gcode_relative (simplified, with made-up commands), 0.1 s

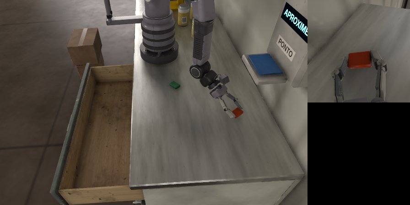R 488 251 222, 61 59 -53, 68 -73 -2, 45. Camera 1031 -39 840, -70 -1 -71, 4 100 -5

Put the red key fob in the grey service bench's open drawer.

G91 G1 X0.9 Y-23.9 Z4.3 A0.0 B0.0 C-0.5 S36.0
